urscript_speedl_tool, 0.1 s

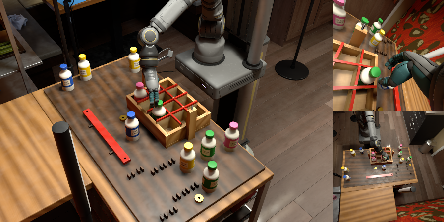R -41 817 932, 0 100 0, 5 0 -100, 36, tips 13 15 105, 20 64 105, 6 64 106. Base. Camera 977, 0 68 73, 100 0 0

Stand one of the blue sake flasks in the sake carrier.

speedl(in_tool([-0.161, 0.096, 0.020, -0.03, 0.01, 0.44]), a=5)
rq_move(141)
set_thumb([0.000, 0.000, 0.000])
set_index([0.000, 0.000, 0.000])
set_middle([0.000, 0.000, 0.000])
set_base([0.000, 0.000, 0.00])
